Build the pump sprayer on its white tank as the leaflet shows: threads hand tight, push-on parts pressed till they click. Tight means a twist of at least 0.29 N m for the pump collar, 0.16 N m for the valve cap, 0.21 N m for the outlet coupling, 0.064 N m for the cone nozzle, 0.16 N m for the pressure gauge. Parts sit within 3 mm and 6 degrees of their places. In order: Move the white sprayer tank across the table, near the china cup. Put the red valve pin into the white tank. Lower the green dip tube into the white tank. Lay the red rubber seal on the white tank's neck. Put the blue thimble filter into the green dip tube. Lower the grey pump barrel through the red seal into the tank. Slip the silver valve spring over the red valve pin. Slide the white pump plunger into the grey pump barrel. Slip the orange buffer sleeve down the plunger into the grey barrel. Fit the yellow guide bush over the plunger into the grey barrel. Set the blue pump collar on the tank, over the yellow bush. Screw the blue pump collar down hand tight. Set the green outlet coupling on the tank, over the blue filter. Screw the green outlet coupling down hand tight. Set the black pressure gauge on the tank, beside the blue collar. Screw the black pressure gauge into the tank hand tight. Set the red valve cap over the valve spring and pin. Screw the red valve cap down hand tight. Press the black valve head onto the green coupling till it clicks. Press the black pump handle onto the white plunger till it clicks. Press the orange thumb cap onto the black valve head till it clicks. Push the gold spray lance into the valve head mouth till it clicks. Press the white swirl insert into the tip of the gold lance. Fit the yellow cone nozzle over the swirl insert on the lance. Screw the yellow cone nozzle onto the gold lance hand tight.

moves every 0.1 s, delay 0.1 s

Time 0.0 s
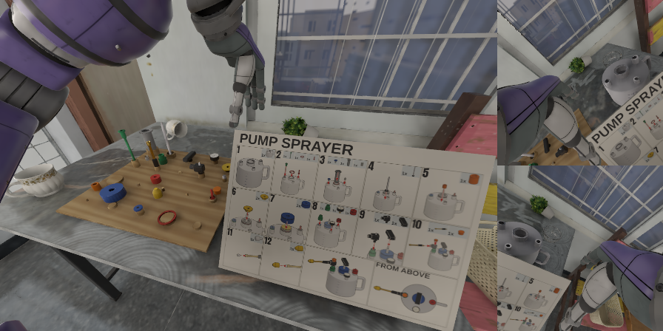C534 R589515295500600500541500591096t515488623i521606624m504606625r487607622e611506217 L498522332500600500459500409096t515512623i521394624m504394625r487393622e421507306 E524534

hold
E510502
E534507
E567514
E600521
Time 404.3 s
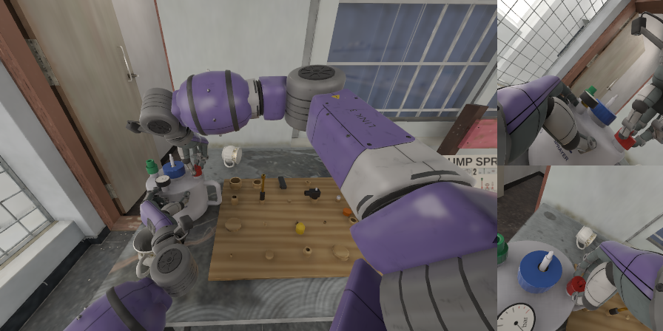C531 R458567359500600500522500597023t512529623i524567625m506567625r490542556e527511330 L445576341508512599597521489041t517491624i515415625m506456574r490460566e430582227 E452531

hold
R500500500500503500500t508534485r500501500
R500500500500510500500m500483493 Lt499500500i498503500
R500500500500512500500
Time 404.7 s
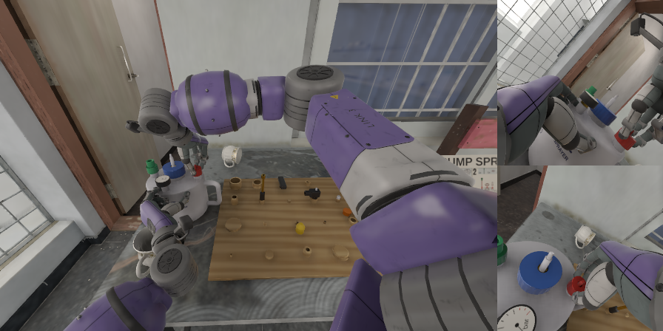C531 R458567359500600500526500597022t512529623i524566625m506567624r490543556e527511330 L445576341508512599597521489041t517491624i515415625m506456574r490460566e430582227 E452531

Rt510533486i497484495
hold
Rt512531487i497485495m498483493 Lt500499500
Li498502499
Rt507518495i498492498m499491497
R500500501499501500500t500502500i500499500m501499500
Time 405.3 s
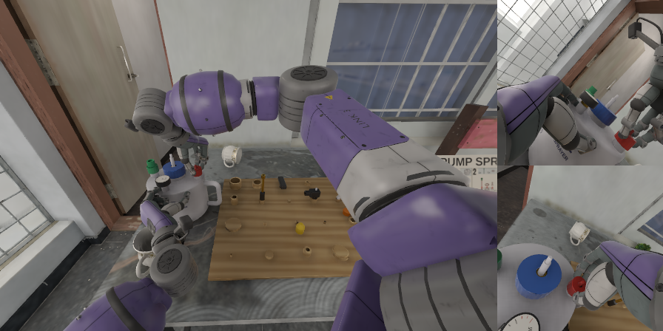C531 R458567359500600500534500594022t510529623i524566625m506567625r490543556e524511330 L445576341508513599597521489041t517492624i515415625m506456574r490460566e430582227 E452531

Rt500499500i500501500m501501500
Rt500499500i500502500m501501500 Li497502500
Rt501499500i500502500m500502500
Rt501498500i500502500m500502500
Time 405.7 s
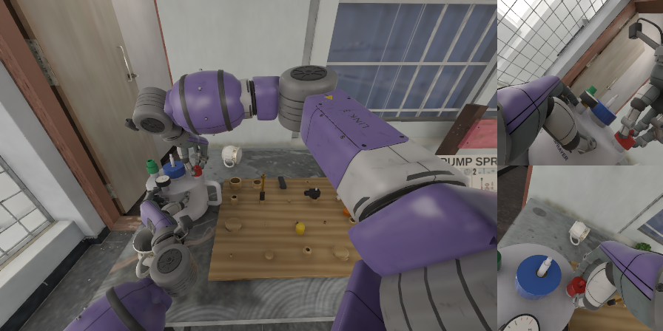C531 R458566359500600500534500594027t509526624i525568625m508569625r490543556e524511330 L445576341508513599597521489041t517492624i515415625m506456574r490460566e430582227 E452531

Rt503492500i500507500m500507500r500498503
Rt504493500m499505500r500499505
Ri499504500m499502500r500499505
R500497500t502497500i499503500m499502500r500499506
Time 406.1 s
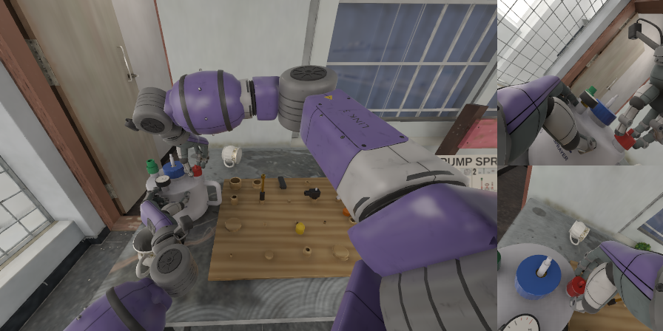C531 R458566359500600500535500594040t513520624i525575625m507575625r490542560e524511330 L445576341508512599597521489041t517492624i515415625m506456574r490460566e430582227 E452531

R500491500t502494500i499506500m500506500
R502486501499499500500m500506500r500499504
R505485502498499501500r500499502
R512488504495498502500e515493500
